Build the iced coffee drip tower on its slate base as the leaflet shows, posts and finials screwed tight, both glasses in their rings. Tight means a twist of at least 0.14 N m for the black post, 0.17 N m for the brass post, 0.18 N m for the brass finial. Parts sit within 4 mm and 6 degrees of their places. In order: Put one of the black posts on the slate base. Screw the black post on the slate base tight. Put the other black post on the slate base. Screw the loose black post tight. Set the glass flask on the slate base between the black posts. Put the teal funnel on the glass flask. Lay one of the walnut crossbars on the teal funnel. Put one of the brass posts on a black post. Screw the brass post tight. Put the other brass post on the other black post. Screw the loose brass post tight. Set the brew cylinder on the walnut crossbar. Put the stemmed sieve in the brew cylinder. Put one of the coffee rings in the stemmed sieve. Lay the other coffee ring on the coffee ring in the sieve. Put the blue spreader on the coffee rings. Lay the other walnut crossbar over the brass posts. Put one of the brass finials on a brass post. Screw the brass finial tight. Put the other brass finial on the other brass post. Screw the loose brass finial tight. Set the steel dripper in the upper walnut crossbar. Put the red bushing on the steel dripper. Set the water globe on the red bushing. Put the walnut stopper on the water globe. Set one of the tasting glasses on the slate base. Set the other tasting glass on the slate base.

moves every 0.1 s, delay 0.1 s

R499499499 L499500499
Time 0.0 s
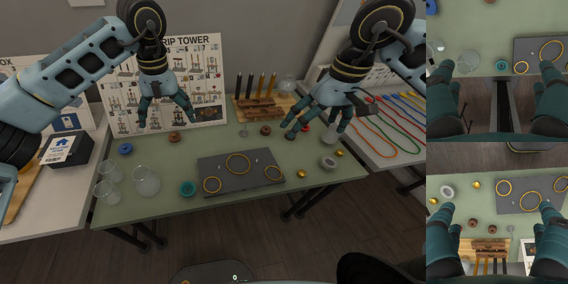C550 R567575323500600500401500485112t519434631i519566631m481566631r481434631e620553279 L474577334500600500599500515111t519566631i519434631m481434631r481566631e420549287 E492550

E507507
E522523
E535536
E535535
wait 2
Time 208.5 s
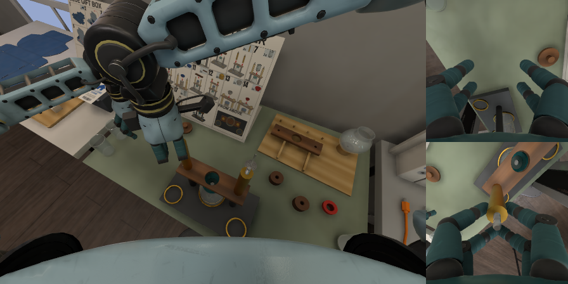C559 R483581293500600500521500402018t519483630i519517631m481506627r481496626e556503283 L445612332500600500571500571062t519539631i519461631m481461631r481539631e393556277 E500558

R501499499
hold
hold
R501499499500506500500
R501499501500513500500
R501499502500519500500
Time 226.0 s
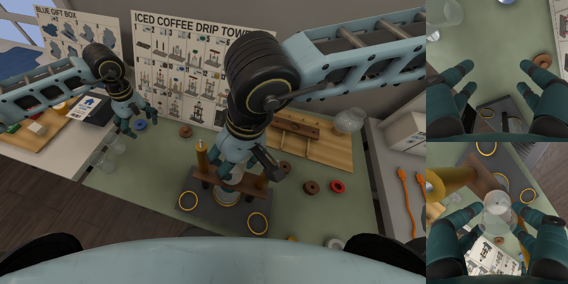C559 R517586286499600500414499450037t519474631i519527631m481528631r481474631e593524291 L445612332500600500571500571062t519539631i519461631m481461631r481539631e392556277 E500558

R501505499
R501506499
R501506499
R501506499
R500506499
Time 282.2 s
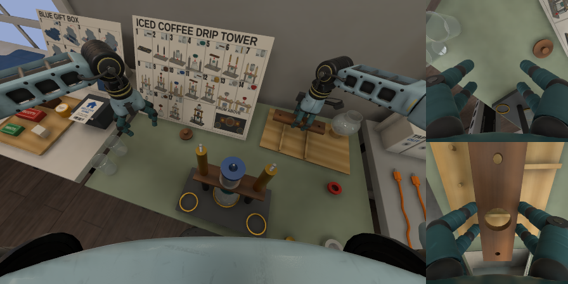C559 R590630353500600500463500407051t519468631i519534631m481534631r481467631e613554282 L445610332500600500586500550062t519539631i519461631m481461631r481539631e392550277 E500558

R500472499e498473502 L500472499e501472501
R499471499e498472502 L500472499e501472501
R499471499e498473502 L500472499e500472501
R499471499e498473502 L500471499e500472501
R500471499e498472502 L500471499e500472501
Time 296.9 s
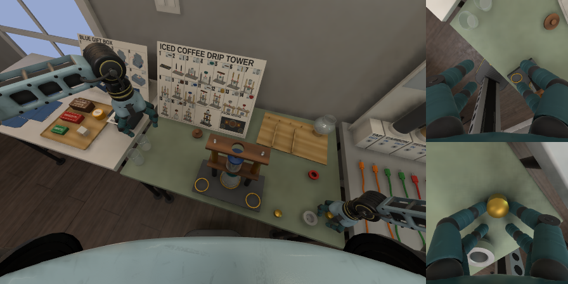C559 R621685273500600500548500412025t519480632i519522632m481518631r481482631e631560242 L445612333500600500586500550062t519539631i519461631m481461631r481539631e392551278 E500558

Rt500528483i500458471m500463474r500536474
Rt500530483i500456469m500468476r500532476
Rt500531483i500454468m500472479r500528479
Rt500530484r500527480
hold
R499499500
hold
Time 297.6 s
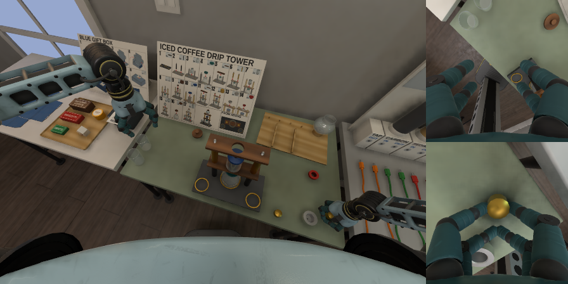C559 R621685273500600500548500412022t519483629i519521631m481505625r481495625e631560242 L445612333500600500587500550062t519539631i519461631m481461631r481539631e392551278 E500558

hold
R499495499
R499490499501499500500
R498480500501495500500
R497470502501488500500
R491456507500478500500
R485444512500468500500
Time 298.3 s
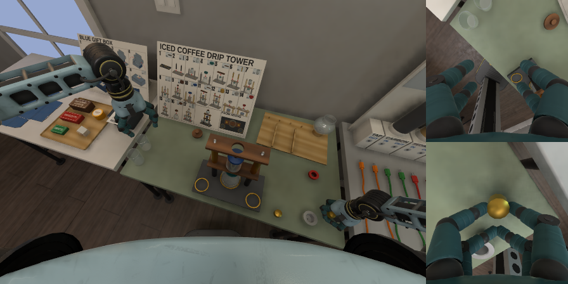C559 R620678273500600501554500416022t519483629i519521631m481505625r481495625e632555236 L445612333500600500587500550062t519539631i519461631m481461631r481539631e392551277 E500558

R478434518500458500500
R472429522500452500500
R466428524499448500500
R462429525499447500500
R457431525499446500500e500498496
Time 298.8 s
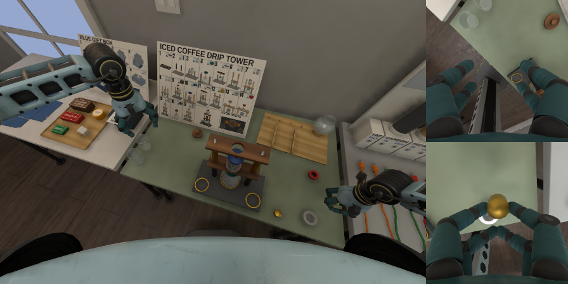C559 R611652281500600501592500460022t519483629i519521631m481505625r481495625e632547226 L445612333500600499587500550062t519539631i519461631m481461631r481539631e392551278 E500558

R454433524499445500500e500503506
R450436523500444500500e502507514
R447438522499443500500t499529485i500454467
R444441522499442501500
R441443522499440501500
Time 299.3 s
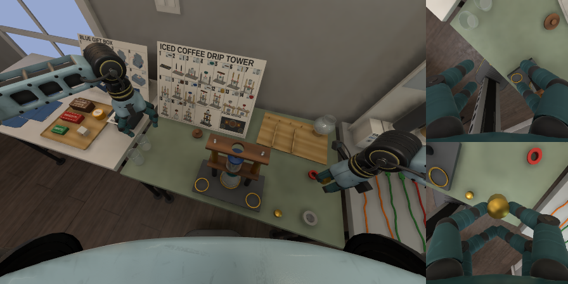C559 R592626291501600501594499535022t518483629i519521631m481505625r481495625e632549231 L445612333500600500587500550062t519539631i519461631m481461631r481539631e392551278 E500558

R438447522499439501500
R436451523500438500500
R434459523500437500500
R433466522500437500500e475504579
R438477520500441501500e468502572
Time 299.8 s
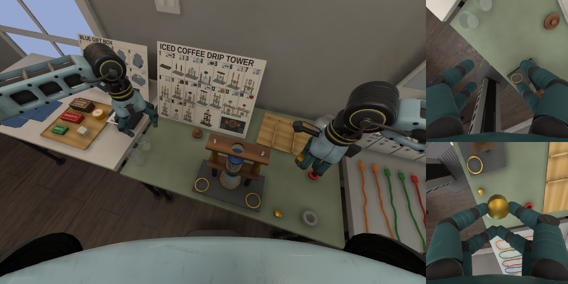C559 R567606300501600500536499593022t518483629i519520631m481505625r481495625e628553259 L445612333500600500586500550062t519539631i519461631m481461631r481539631e392551277 E500558

R446485518500449501500e469500559
R457493514500464501500
R468498510500477501500
R480500506
R490501502
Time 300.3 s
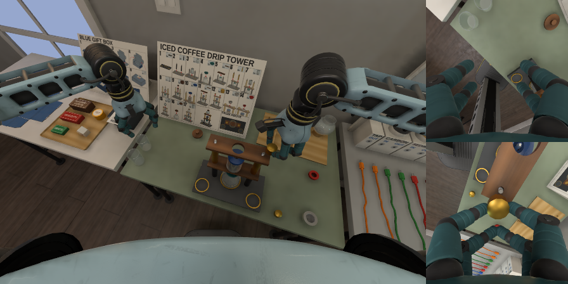C559 R549602307501600500479500598022t518483629i519520631m481505625r481495625e618554277 L445612332500600500586500550062t519539631i519461631m481461631r481539631e393551277 E500558

hold
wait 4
R501499499
hold
Rt501529486i499454466
hold
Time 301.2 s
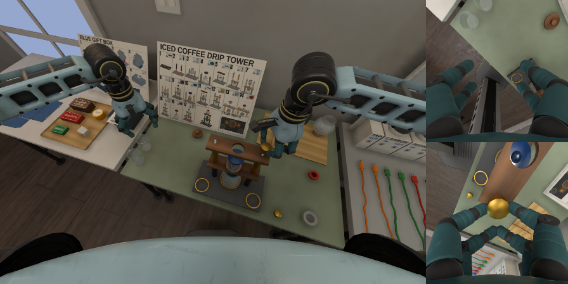C559 R547603307500600500477500597022t518483629i519520631m481505625r481495625e617554277 L445612332500600500587500550062t519539631i519461631m481461631r481539631e392551277 E500558

hold
R500501498501500500500
R500502498502500501500
R501504498
R501505498502500502500
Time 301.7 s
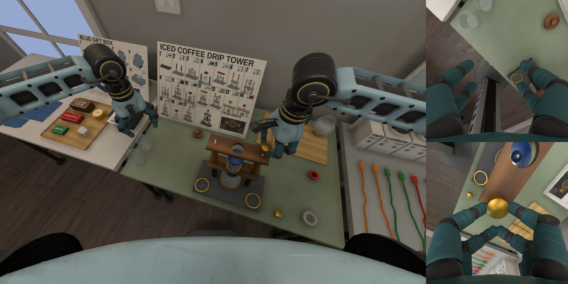C559 R547603307500600501477499597022t519482630i519520631m481505625r481495625e618554277 L445612332500600500587500550062t519539631i519461631m481461631r481539631e392551277 E500558

R501506498
R500507498501500502500
R500506498
R500506499501500501500
R500505499
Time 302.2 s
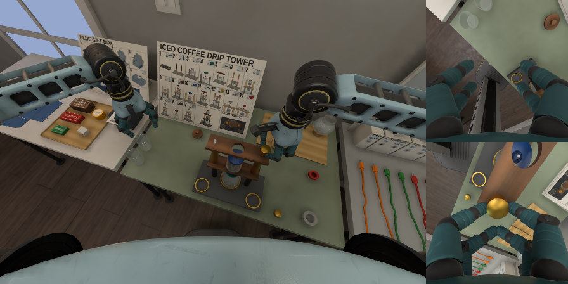C559 R547606307498600503477497597022t519482630i519520631m481505625r481495625e619555275 L445612332500600500586500550062t519539631i519461631m481461631r481539631e392551277 E500558

R500505499
R500504499
R500503499
R500503499
R500503499
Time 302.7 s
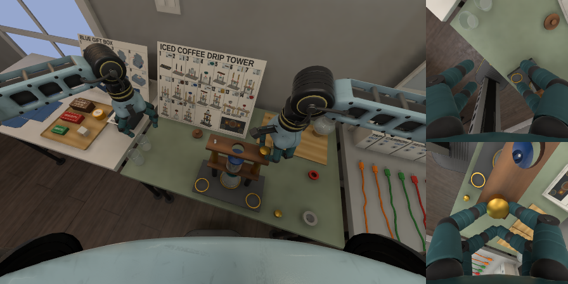C559 R547608307497600503477496597022t519482630i519520631m481505625r481495625e619556275 L445612332500600500587500550062t519539631i519461631m481461631r481539631e392551277 E500558

hold
R500499499
hold
Ri499454466
Rt500530485i499454466
Ri499454466
Ri499454466
Ri499454466
R500499497500510500500i499454466
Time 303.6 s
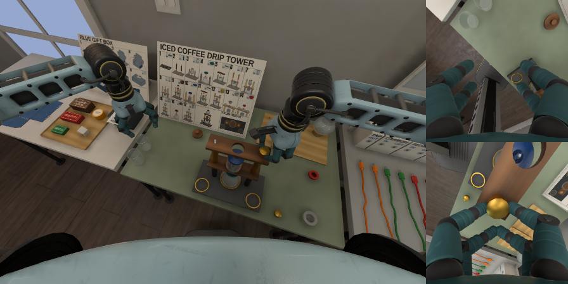C559 R547608307497600503477496597022t519482630i519520631m481505625r481495625e619556275 L445612332500600500587500550062t519539631i519461631m481461631r481539631e392551277 E500558

R500499495500523500500i499454466
R500499491501543500500i499454466
R498500489501560500500i499454466
R496500487501572500500i499454466
R494500488500577500500i499454466
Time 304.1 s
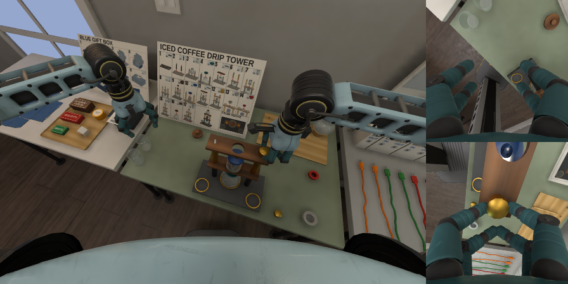C559 R547608305499600504524496597022t519482630i519520631m481505625r481495625e619557275 L445612332500600500587500550062t519539631i519461631m481461631r481539631e392551277 E500558

R491500490500579500500i499454466e492502511
R489500492500580500500i499454466
R488500494501580500500i499454466
R488500497501580500500i499454466
R488500500500580500500i499454466
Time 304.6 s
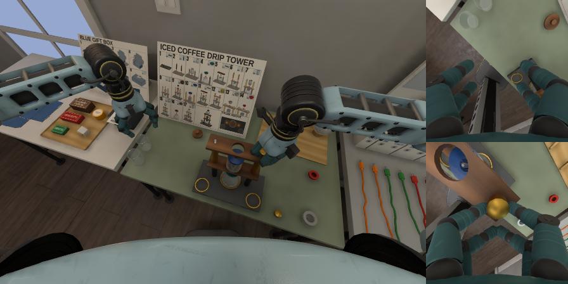C559 R544608302503600503594496534022t519482630i519520631m481505625r481495625e615558279 L445612332500600500587500550062t519539631i519461631m481461631r481539631e392551277 E500558

R488500503500580500500i499454466
R489499505500580500500i499454466
R491500507501580500500i499454466e488504510
R494500509501580500500i499454466e491503507
R496500511501580500500i498454466e494501505
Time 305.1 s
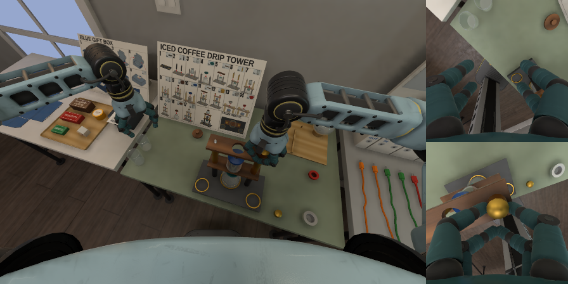C559 R539608303504600499564496423022t519482630i519520631m481505625r481495625e610561284 L445612332500600500587500550062t519539631i519461631m481461631r481539631e393551277 E500558

R499499511500580500500i498454466
R502499511500580500500i498454466
R505500511500580500500i498454466
R507500510500580500500i498454466
R509500508500580500500i498454466
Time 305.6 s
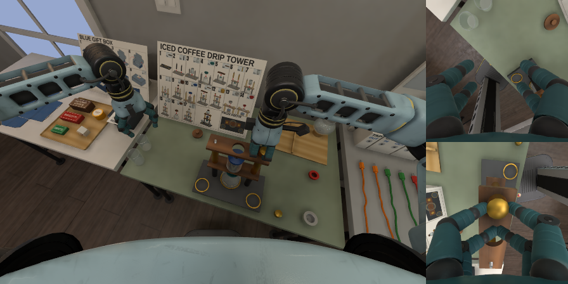C559 R538608308501600496460497409022t519482630i519520631m481505625r481495625e610562284 L445612332500600500587500550062t519539631i519461631m481461631r481539631e393551277 E500558

R511499506500580500500i498454466
R511499503500570500500i498454466
R510499501500557500500i498454466
R507499499500537500500i498454466
R504499499500520500500i498454466
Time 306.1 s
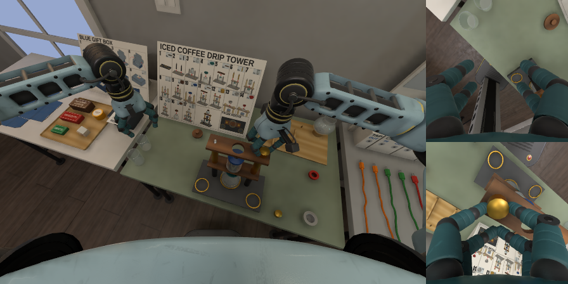C559 R542608311497600497402497482022t519482630i519520631m481505625r481495625e613562280 L445612332500600500586500550062t519539631i519461631m481461631r481539631e392551277 E500558

Ri498454466
Ri498454465
Ri498454465
Ri498454465
R500500498t500519493i499468483m500482489r500518489
R500500498500498500500t500503499i500494498m500497498r500503498
R499500498500492500500t500498500i500502500m500502500r500498500e499496502
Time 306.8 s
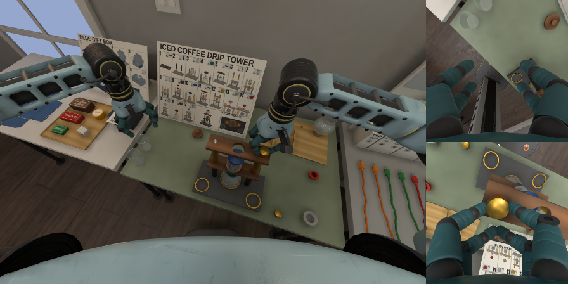C559 R542608311497600498400497493023t518481630i519521631m481505626r481494625e613563280 L445612332500600500587500550062t519539631i519461631m481461631r481539631e392551277 E500558

R497500498500480500500t500497500i500504500m500503500r500497500
R495500497500464500500t500494500i500505500m500510502r500491502
R492499496500446500500t500493501i500505500m500513504r500487504
R491499494501433500500i500503500m500514504r500486504
R491499492501425500500t500498500i500501500m500511503r500489503
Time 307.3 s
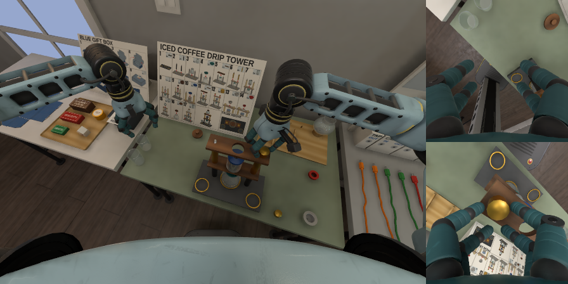C559 R540608310499600496417497445037t518474631i519527631m481518629r481482629e611562283 L445612332500600500587500550062t519539631i519461631m481461631r481539631e392551277 E500558

R492500490501421500500i500499500m500508502r500493502
R494499488501420500500t500501500r500495501
R497499487500420500500r500497501
R500499487500420500500
R503500487500420500500e504493498
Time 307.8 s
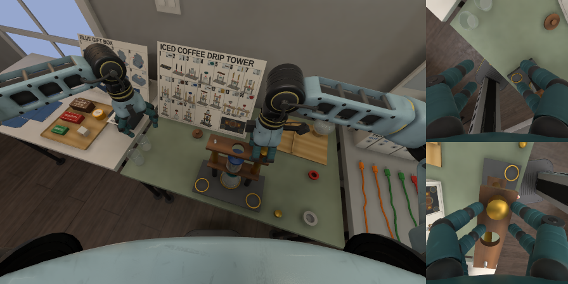C559 R538608306502600498512498401036t518474631i519526631m481525631r481475631e610561284 L445612332500600500587500550062t519539631i519461631m481461631r481539631e392551277 E500558

R505500488500420501500m500501500
R508500489500420501500
R509499491500420501500
R511499493500420500500
R512499496500420500500
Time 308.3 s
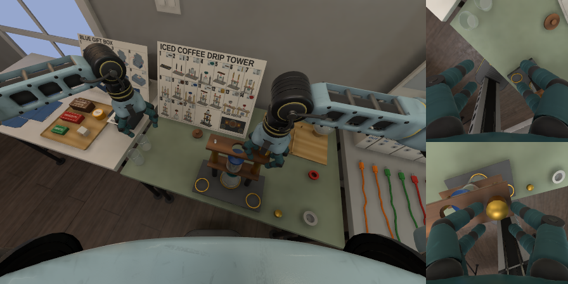C559 R541608302502600501594498467036t518474631i519526631m481526631r481474631e613559281 L445612332500600500587500550062t519539631i519461631m481461631r481539631e392551277 E500558

R513500498499420500500
R512500501499420501500
R512499504499420501500
R510499506499420500500e507494493
R509499508499420500500
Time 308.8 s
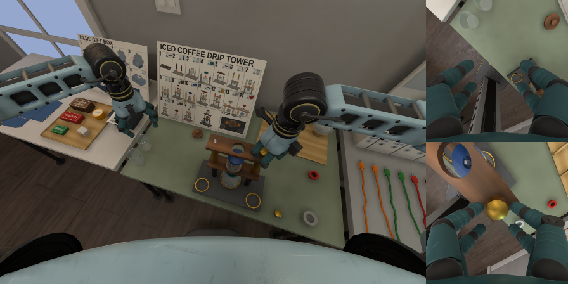C559 R545608303500600501572499570036t518474631i519526631m481526631r481474631e617558277 L445612332500600500587500550062t519539631i519461631m481461631r481539631e392551277 E500558

R506500510499420500500
R504500511499420500500
R501500511500420500500
R499499510500424500500
R497499509500434500500
